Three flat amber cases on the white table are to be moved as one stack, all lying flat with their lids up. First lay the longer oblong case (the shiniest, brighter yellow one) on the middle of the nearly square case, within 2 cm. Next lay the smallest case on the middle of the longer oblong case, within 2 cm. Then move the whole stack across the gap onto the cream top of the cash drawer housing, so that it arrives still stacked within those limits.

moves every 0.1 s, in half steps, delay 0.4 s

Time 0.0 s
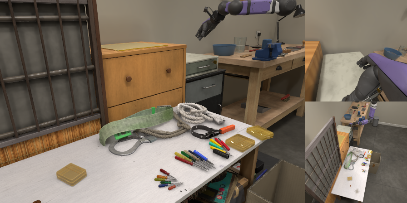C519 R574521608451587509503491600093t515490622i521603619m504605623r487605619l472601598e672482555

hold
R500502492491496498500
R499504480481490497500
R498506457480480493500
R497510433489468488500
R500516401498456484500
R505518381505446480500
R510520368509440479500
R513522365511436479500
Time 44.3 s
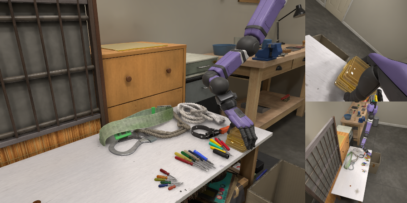C519 R587612442500600500560500420081t515499622i521595621m504596623r487594619l472595602e610527509

Rm500488500r500492500l500494503
Rr500493501
Rt500523498m500491500r500497501
R499498502i500488502m500493500
R499488502e502488501
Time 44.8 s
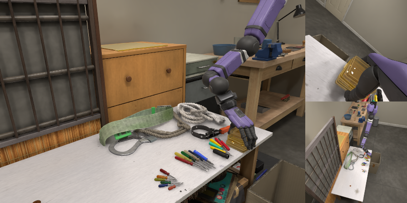C519 R587612442500600500560500420077t515503623i521596621m504597623r487595619l472593603e610527509

R500472500r501500500e502470501
R500454498e502458501
R500442498e503458503
R500446500e503460503
R500454500e502458501
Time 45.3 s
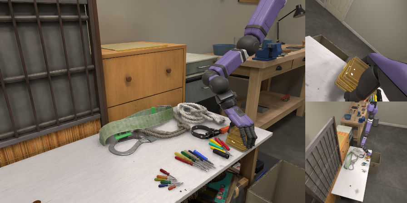C519 R587610443501600500560499420077t515502622i521593622m504594623r487593620l472589604e610526509

R500462500e500456500
R500460500e500456500
R500458500e500458500
R500458500e502458501
R500462500e500458500
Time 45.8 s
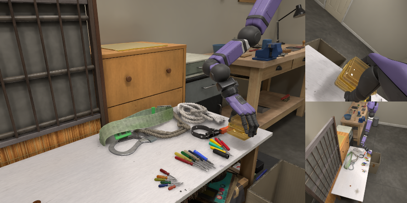C519 R587597442500600500560500420076t515502622i521593622m504594623r488594620l472589604e610516510

R500472500e500456498
hold
hold
hold
hold
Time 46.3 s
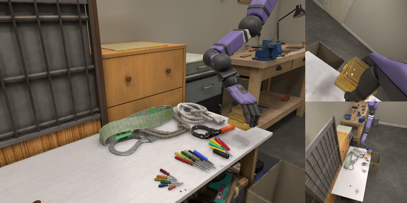C519 R587588442500600500560500420076t515502622i521593622m504594623r488594620l472589604e610505509

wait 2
R499498502500502500500
R497496505500506500500i500489502m501494500r499499500
R495496512500510500500
R494494516500514500500
R489492521500518500500
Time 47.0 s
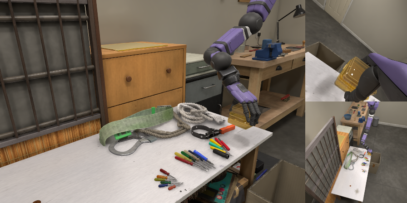C519 R587587442500600500560500420076t515502622i521593622m504594623r488594620l472589604e610502509

R488490526500520500500
R487488532500526500500
R486488536500530500500
R486486543500534500500
R482484546500536500500
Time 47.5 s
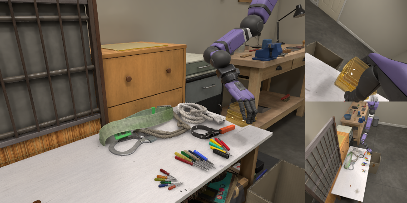C519 R586586445500600500552500415076t515502622i522593622m504594623r487594619l472589604e614505513

R483484548500536500500
R485484547500536500500
R485484547500538500500
R487484547500538500500
R489484548500538500500
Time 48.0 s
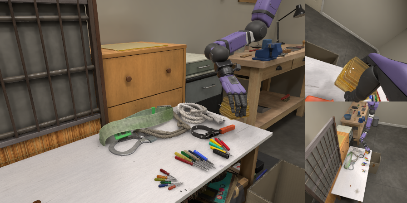C519 R582582455500600500528500404076t515502622i522593622m504594623r487594619l472589604e624511523

R489484548500538502500
R490484550500538500500
R491484548500536500500
R489482548500536500500
R494484549502536500500
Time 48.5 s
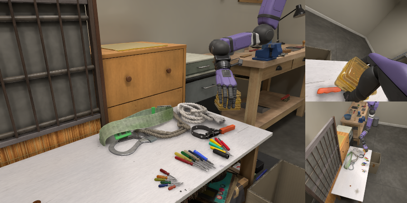C519 R578578467500600499496499400076t515502622i522593622m504594623r487594619l472589604e637515530

R494484551502538500500
R496482550500538502500i499490501r500498500
R498482550500538502500
R498484552500538500500
R497482552500538500500
